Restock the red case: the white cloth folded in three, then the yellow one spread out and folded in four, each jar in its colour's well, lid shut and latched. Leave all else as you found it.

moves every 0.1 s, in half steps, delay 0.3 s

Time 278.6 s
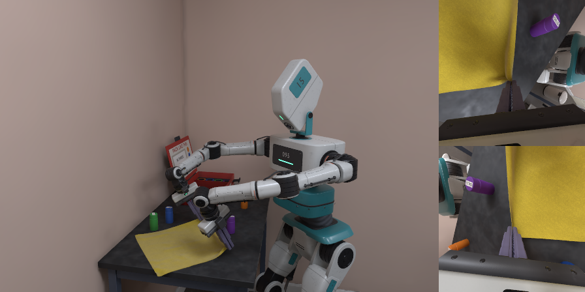C510 R477659609547587515415549482002e487584659 L510659541541587528567451555004e556585513

hold
R500502500500500500516 L500502500500500500514
R502498502 L502498502
R504496502500500500525 L504496502500500500522
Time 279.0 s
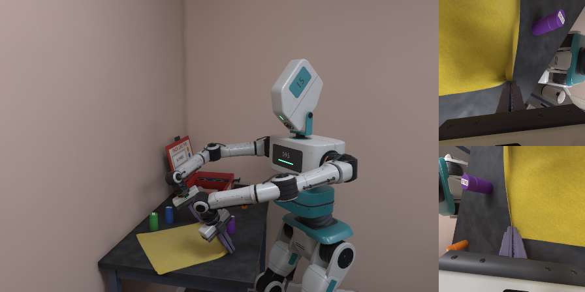C510 R477662609548586515415550482002e487586658 L510662541542586528567450555004e555587515

R504492502 L504492502
R504486502500500500503 L504486502500500500503
R502468500 L502468500
R496450498498498502503 L496450498498500502504
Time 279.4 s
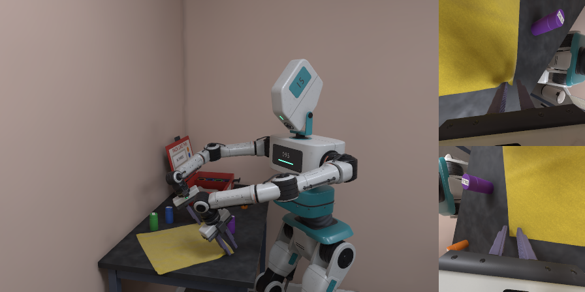C510 R478661610548586515415550482027e487585659 L511661542542586528567450555027e555586514

R478438490494496510500 L478438490496504510500
R456434478490492518507 L456434478492508520506
R428440467484488528500 L430440465486512530500
R408452455480484536504 L408452455484516538505
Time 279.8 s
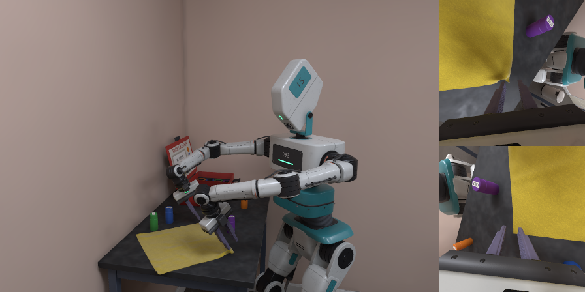C510 R476651609545588514414547480033e487580661 L509651541539588526569453555034e556580512

R400470449476482540500 L396470453484518544500
R402488449474482540500 L400488453484518546500
R424502461478486532500 L422502465488514536500
R450512474486490522500 L450512478492510524500
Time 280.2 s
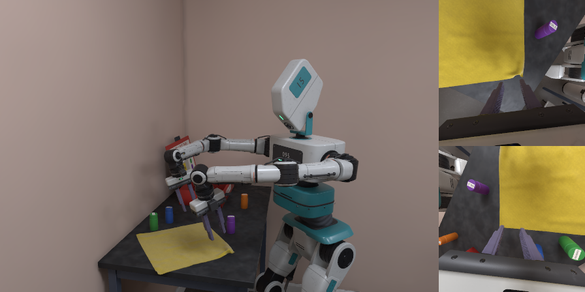C510 R458640600520598504409521465044e487573658 L491640532516598513584480550045e555572515

R476516488 L474516490496506514500
R494512496496498504503 L492512496
R500506498 L500506498
hold
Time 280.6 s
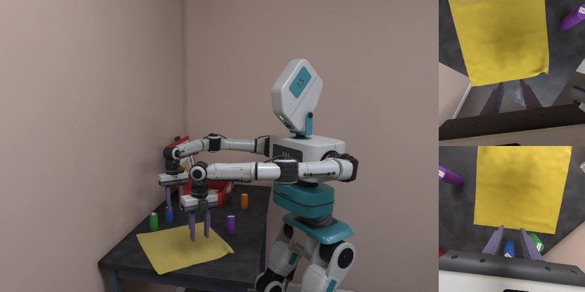C510 R446642594504600495410501457044e487574658 L478642526497600507590500543045e555572514

hold
hold
hold
hold
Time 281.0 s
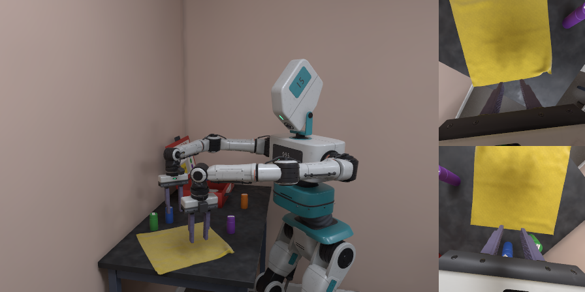C510 R446643593503600493410500456047e487574659 L478643526497600507590500543045e555572514

R494518502502500500500 L498518502498498498500
R488538502504498502497 L494538502496496498500
R484562502504496502500 L492560502496496498500
R484572502504496502500e500524478 L494572502496498498500
R490570502 L496572502
R496558498 L496560502
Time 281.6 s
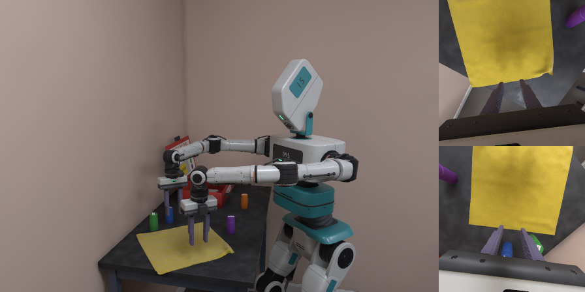C510 R444648594503600495411500455047e487578657 L478648526498600505589500545045e553576516

R498542500 L500540500
R500526500 L500524500
R500514500 L500514500
R500508500500500500490 L500510502500498500489
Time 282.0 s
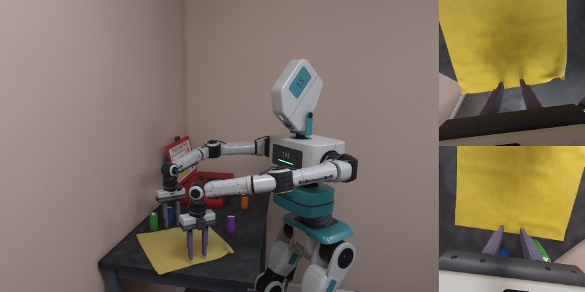C510 R442663594502600497411501454044e488583653 L477663527499600504589500546045e552583520

R500510498500500500500 L498508502
R502510498500500500490 L498508502500500500490
L500508500500500500490
R500510500500500500490 L500508500500500500490
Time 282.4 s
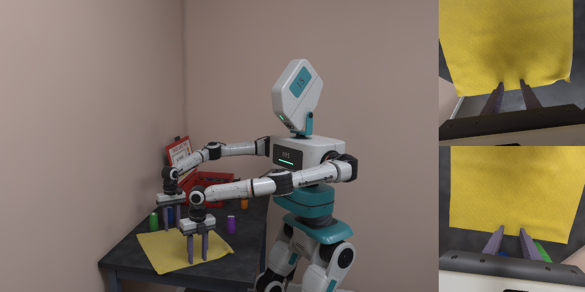C510 R442665594502600497411500454044e488583653 L477665527498600503589500546042e552584520

R498510502500500500490 L500508500500500500490
R498510502500500498490 L500508498500500500490
R500510502500500498490 L500508498502500500490
R500510502500500500490 L500508498502500500492
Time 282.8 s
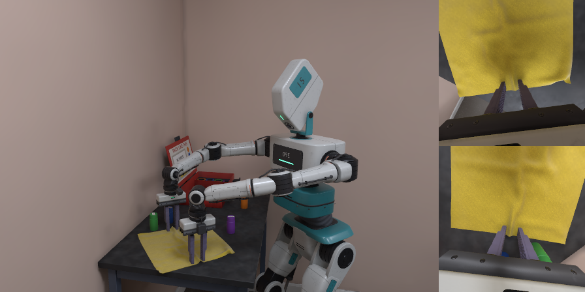C510 R442665594501600497411500454025e488583653 L477665527498600503589500546025e552584520

R500510502500500500492 L500508498500500500493
R500510502500500500494
hold
hold
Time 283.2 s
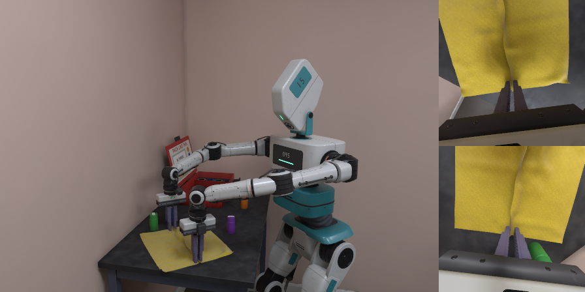C510 R442665594501600497411500454007e488583653 L477665527498600503589500546008e552584520

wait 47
R498504500 L500502500
R498496500 L500496498
R498478500498500500495 L498476498500500502495
R498454500496500504500 L498452498498500504500
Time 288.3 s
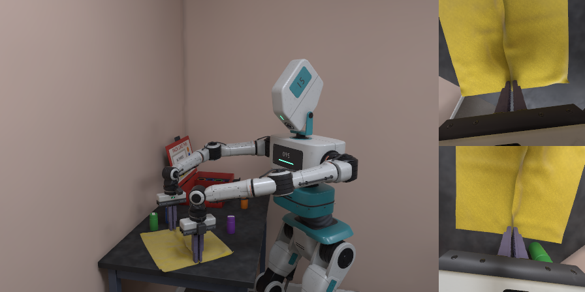C510 R442665594501600497411500454005e488583654 L477665527498600503589500546007e552584519

R498426500494502508500 L496426496498502508500
R498406500492502510500 L494406494496502512500e524436466
R496392500490502512500 L494392492496502516500e532426462
R496386498490502514500 L494386492496502518500
